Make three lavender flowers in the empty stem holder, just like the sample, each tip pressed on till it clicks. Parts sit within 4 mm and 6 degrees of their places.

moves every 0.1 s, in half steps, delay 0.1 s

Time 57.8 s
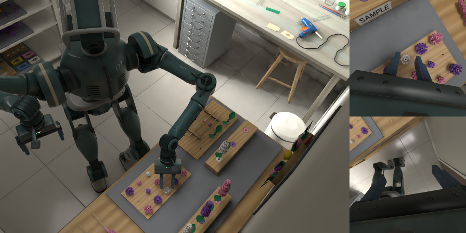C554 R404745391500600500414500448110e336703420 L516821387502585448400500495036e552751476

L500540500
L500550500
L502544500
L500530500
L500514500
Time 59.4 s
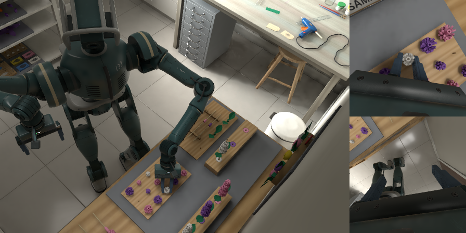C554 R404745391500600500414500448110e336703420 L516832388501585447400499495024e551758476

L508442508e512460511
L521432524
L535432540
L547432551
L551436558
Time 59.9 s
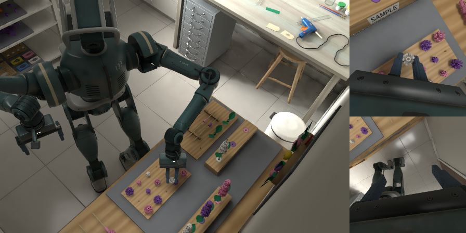C554 R404745391500600500414500448110e336703420 L523813396501585447400499495024e558746487

L553438561
L554438561e520468582
L554438561500500498500e516468584
L554438563
L554438563
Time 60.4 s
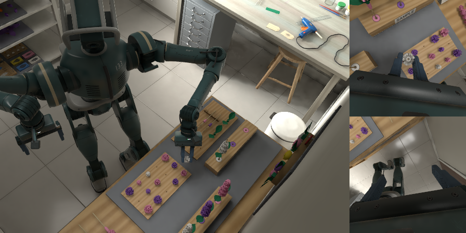C554 R404745391500600500414500448110e336703420 L538796412502585447400499495024e563739510

L554440561
L554438561
L554440561
L560444557
L568448550
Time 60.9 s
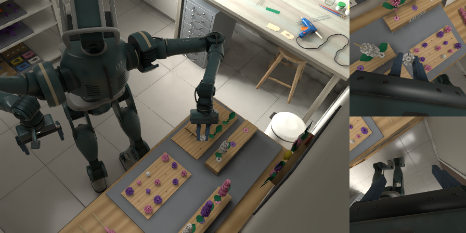C554 R404745391500600500414500448110e336703420 L553779429502584446400499495024e562738531

L565462535
L561474522
L545486511
L528492505
L512498503
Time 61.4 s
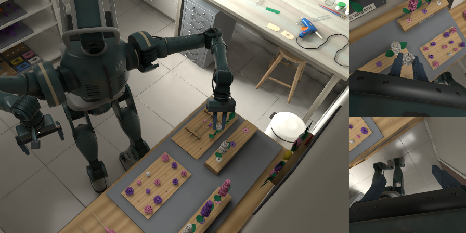C554 R404745391500600500414500448110e336703420 L566773434502585447400499495024e561739537

hold
hold
hold
hold
L506500493
L514500485
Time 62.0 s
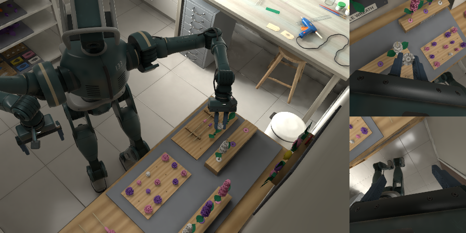C554 R404745391500600500414500448110e336703420 L568773434502585447400500495024e561739536

L523500473e505486472
L532500465
L534500463
L528506470
L517512482
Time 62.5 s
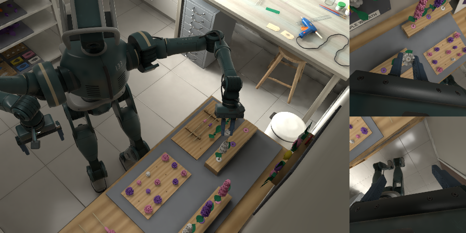C554 R404745391500600500414500448110e336703420 L575773426502585447400499495024e563736528

L508520494
L502526499
L500530500
L500534500
L500534502
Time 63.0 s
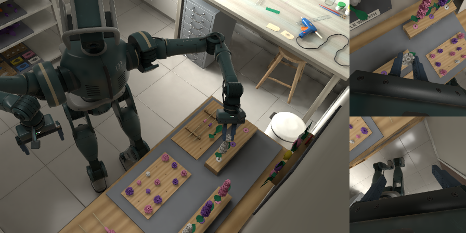C554 R404745391500600500414500448110e336703420 L576780425502585447400500495024e563738527

L500530502
L500522500
L500512500
L500504500500500502512
hold
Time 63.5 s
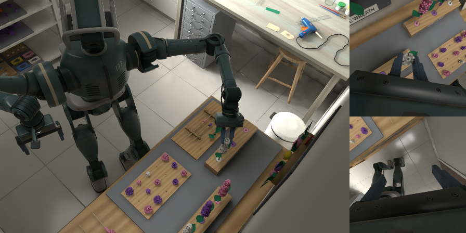C554 R404745391500600500414500448110e336703420 L576785425502585447400499495026e563740528

hold
hold
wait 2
L499490506
L498478514
L498462524
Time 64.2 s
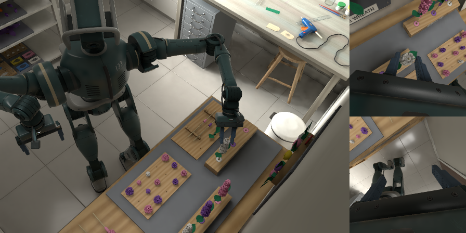C554 R404745391500600500414500448110e336703420 L576784426502584446400499495036e563740529

L495452530502500500495
L476458529
L452474525500500500500
L427492519
L410506512
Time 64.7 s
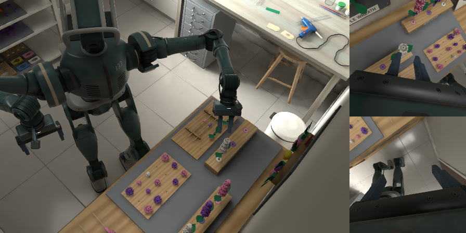C554 R404745391500600500414500448110e336703420 L569774433502585447400499495031e561739536

L402524498e500496500
L404542482500500500500e504488476
L409552468e508492453
L415560462
L418562458
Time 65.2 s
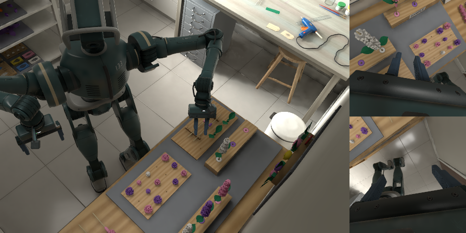C554 R404745391500600500414500448110e336703420 L543784430502585447400499495031e563738528

L418562458
L417562460
L417562460500500500500e499510409
L418560458e490514401
L418560458e481524396
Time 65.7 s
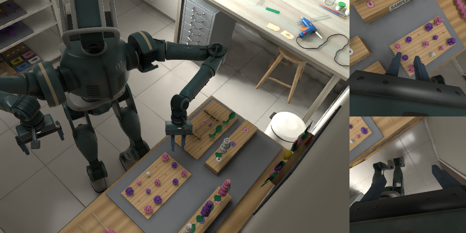C554 R404745391500600500414500448110e336703420 L520801419502585447400499495031e563741503

L417560460e474532398
L419560463
L428552467
L439542472
L457530481
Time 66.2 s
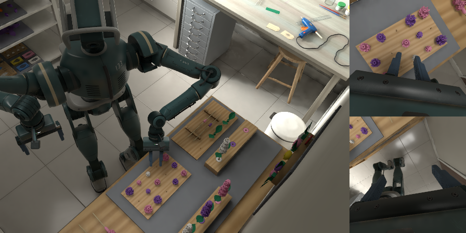C554 R404745391500600500414500448110e336703420 L499817409502585448400500495031e554751480

L476518490
L491508496
hold
L500500500
hold
L500502500
L500510500
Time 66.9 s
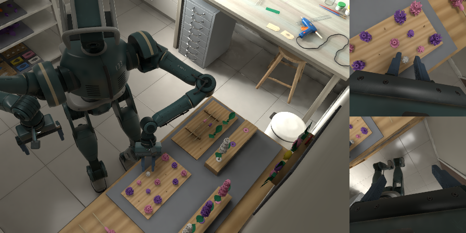C554 R404745391500600500414500448110e336703420 L494820407502585448400500495031e552753476

L500524500e499506498
L502540500
L502548500
L500544500
L498530500
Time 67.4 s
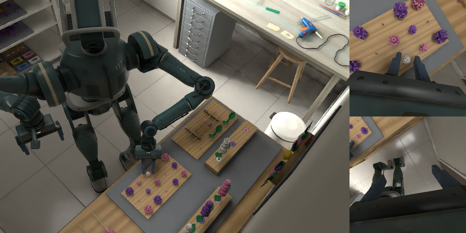C554 R404745391500600500414500448110e336703420 L494829407502585448400500495031e551759476

L500514500
L500504500
hold
L500500500500500500495
hold
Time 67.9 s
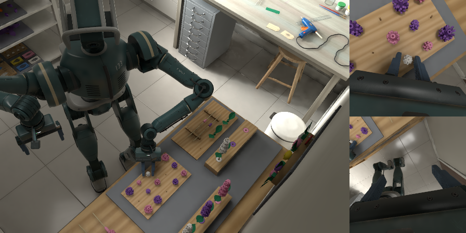C554 R404745391500600500414500448110e336703420 L494832407502585448400499495029e550760476

hold
L500500500500500500495
hold
L500500500500500500495
hold
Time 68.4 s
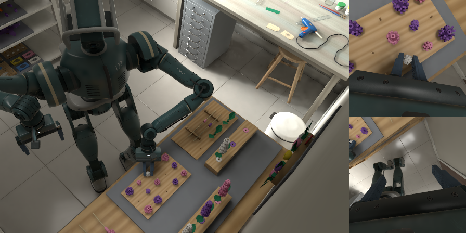C554 R404745391500600500414500448110e336703420 L494832407502585448400499495019e550760476

L500500500500500500495
hold
L500500500500500500495
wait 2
L500490500500500502504
L500476500
L504454501e508464502
L513438505e512454509
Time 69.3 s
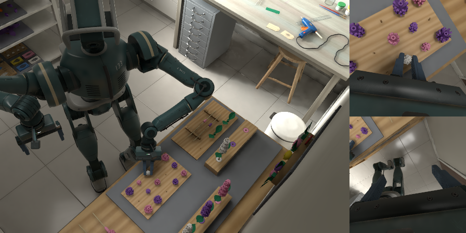C554 R404745391500600500414500448110e336703420 L495827407501585447400499495018e551756476

L535430515
L558430525
L573434531
L578438534500500498500
L582438535e525458589
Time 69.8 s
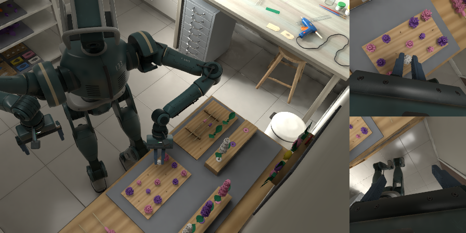C554 R404745391500600500414500448110e336703420 L510808414502585447400499495018e560744494

L582440535e518462591
L582440535e513472594
L584440536
L584438536
L582440535
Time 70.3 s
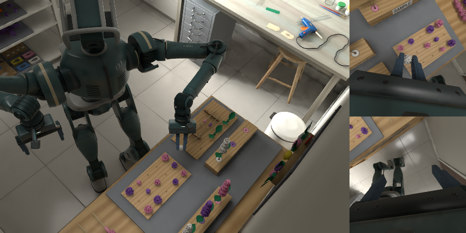C554 R404745391500600500414500448110e336703420 L533791423502585447400499495018e564738519

L582440535
L582440535
L584444534
L585450530
L579462522
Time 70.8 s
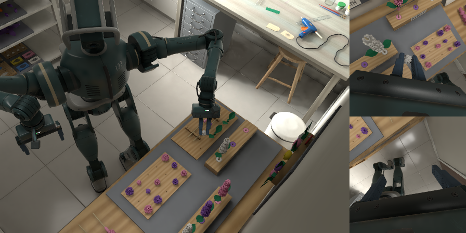C554 R404745391500600500414500448110e336703420 L556776432502585447400499495018e562738535

L566474515
L549484510
L530492505e499494506
L514498502
hold
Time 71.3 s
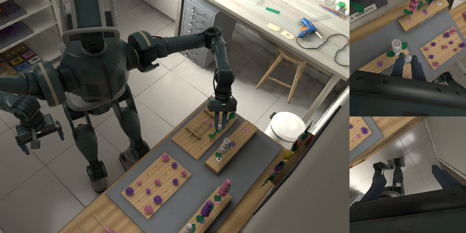C554 R404745391500600500414500448110e336702420 L567772434502584447400499495018e561738537

hold
hold
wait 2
L506500493
L515500483
L528500470
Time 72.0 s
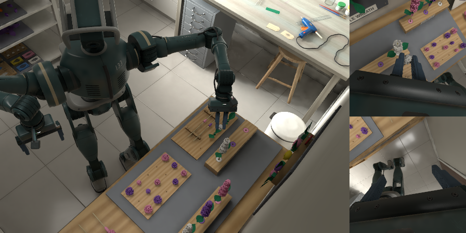C554 R404745391500600500414500448110e336702420 L568772433502585447400499495018e562737535

L537500462
L534504463
L525510473
L514516487
L503522497
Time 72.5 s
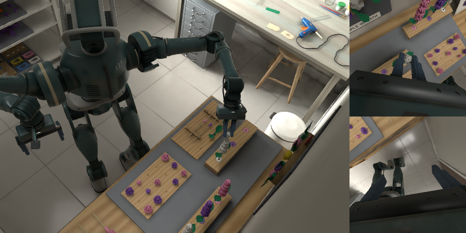C554 R404745391500600500414500448110e336702420 L576773425502585447400499495018e563736527

L500522500
L500516500
hold
hold
hold
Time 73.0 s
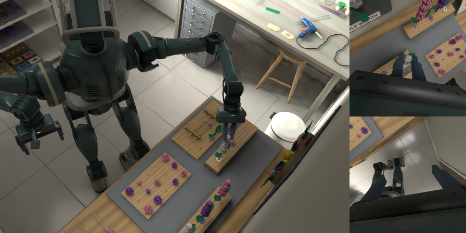C554 R404745391500600500414500448110e336702420 L576777425503584446400500495019e563737527

L501508502
L501512502
L500516502
L500518502
L501520502
L502520500
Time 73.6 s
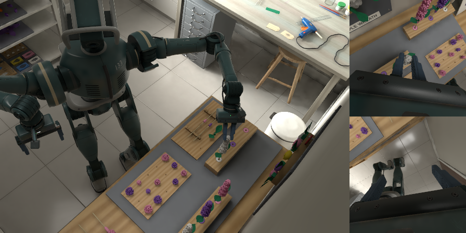C554 R404745391500600500414500448110e336702420 L576778425503584446400500495019e563738527

hold
hold
hold
L498510508504500501509
L495504513
L496500507502500500509
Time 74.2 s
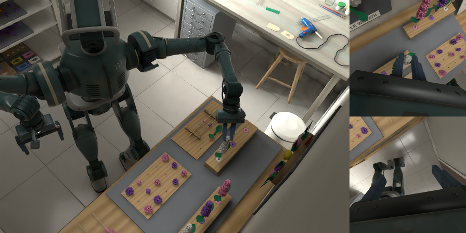C554 R404745391500600500414500448110e336702420 L576778425503584446400500495019e563738528

L501500502
L510500501
L518500503
L514500502
hold
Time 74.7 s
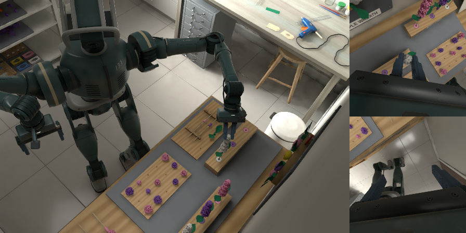C554 R404745391500600500414500448110e336702420 L578778426502585447400500495019e563738528

L492500498
L486500498
L490500499
L498500501500500500512
L500500500
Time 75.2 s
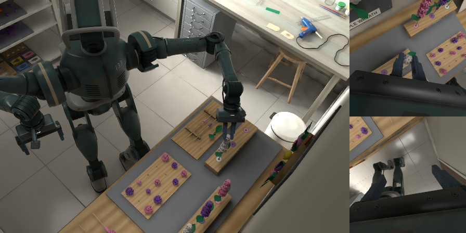C554 R404745391500600500414500448110e336702420 L576778426503585447400500495019e563738529

hold
hold
hold
hold
L504498499
L509496496
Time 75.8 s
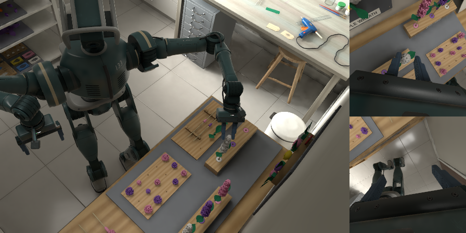C554 R404745391500600500414500448110e336702420 L576778426502585447400500495031e563738528

Le500490494
L502500499
hold
hold
L500500500500500500497
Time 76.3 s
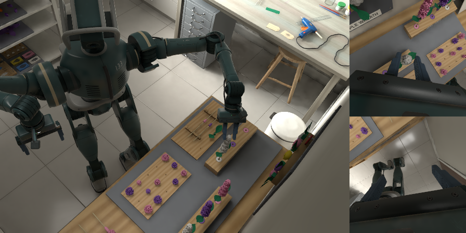C554 R404745391500600500414500448110e336703420 L577778426502585447400500495031e563737528

L500500500500500500496
L500500500500500500497
hold
L500500500500500500497
hold
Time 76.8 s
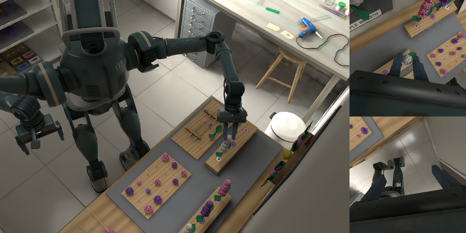C554 R404745391500600500414500448110e336703420 L578778426502585447400500495022e563737528

L500500500500500500497
hold
L500500500500500500497
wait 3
L501504502500500500496
L501506504500500500509
L501506504
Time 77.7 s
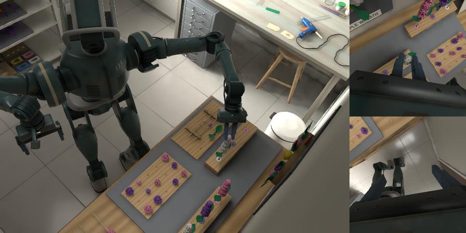C554 R404745391500600500414500448110e336703420 L578778426502584446400500495019e563737528

L500506502
L490506499
L482506499502500500509
L485504500
hold
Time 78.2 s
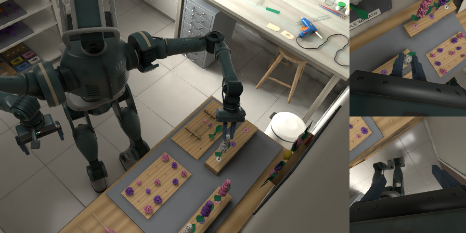C554 R404745391500600500414500448110e336703420 L575778426503585447400500495019e563737529

L506504500
L512504501
L510504501
L504504501500500500512
hold
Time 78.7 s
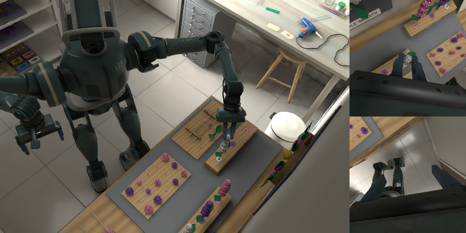C554 R404745391500600500414500448110e336703420 L577778426502585447400499495019e563737529

hold
hold
hold
hold
hold
